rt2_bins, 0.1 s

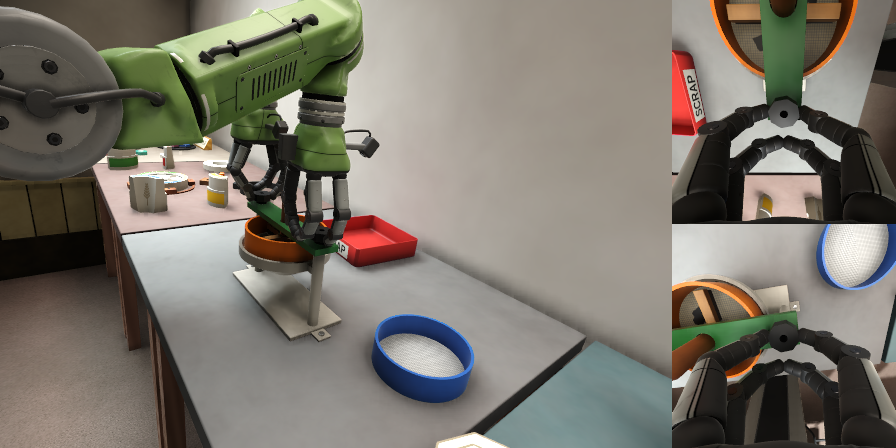R 416 -104 166, 0 0 -100, -9 -100 0, 26, tips 18 -21 146, 18 21 146, -18 6 142, -18 -7 142. L 426 108 167, 1 0 -100, -100 0 -1, 26, tips 18 21 146, 18 -22 146, -18 -7 141, -18 6 141. Base. Camera 161 -502 355, 56 75 -34, 82 -56 11

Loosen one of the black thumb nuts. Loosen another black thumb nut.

0 129 125 128 128 128 170 232 128 128 128 128 128 128 128 128 128 128 128 128 125 126 128 128 128 170 231 128 128 128 128 128 128 128 128 128 128 128 128 128 128 128
